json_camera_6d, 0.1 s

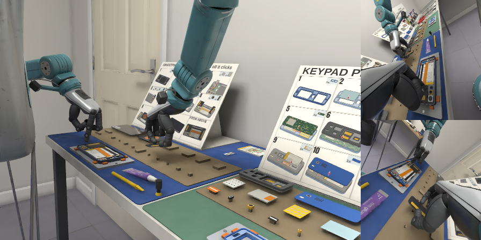R -57 69 750, -4 98 20, -63 -18 76, 9, tips 18 29 107, 18 62 109, 6 44 69. L -265 50 810, -4 98 19, -96 -9 26, 0, tips 21 -44 81, 17 -48 124, 6 -44 74. Base. Camera 252, 4 -98 -19
{"right": {"position": [-0.057, 0.069, 0.750], "rotation": [-0.779, 0.090, -0.620, -0.625, -0.180, 0.759], "gripper": 0.009, "thumb": [0.018, 0.029, 0.107], "index": [0.018, 0.062, 0.109], "middle": [0.006, 0.044, 0.069]}, "left": {"position": [-0.265, 0.050, 0.810], "rotation": [-0.270, 0.173, -0.947, -0.962, -0.085, 0.258], "gripper": 0.000, "thumb": [0.021, -0.044, 0.081], "index": [0.017, -0.048, 0.124], "middle": [0.006, -0.044, 0.074]}, "base": [0.000, 0.000, 0.000]}

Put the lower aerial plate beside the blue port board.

{"right": {"position": [-0.111, 0.068, 0.745], "rotation": [-0.778, 0.086, -0.622, -0.627, -0.181, 0.758], "gripper": 0.006, "thumb": [0.018, 0.031, 0.106], "index": [0.018, 0.059, 0.107], "middle": [0.006, 0.044, 0.069]}, "left": {"position": [-0.265, 0.050, 0.811], "rotation": [-0.270, 0.173, -0.947, -0.962, -0.085, 0.258], "gripper": 0.000, "thumb": [0.021, -0.044, 0.081], "index": [0.017, -0.048, 0.125], "middle": [0.006, -0.043, 0.075]}, "base": [0.000, 0.000, 0.000]}
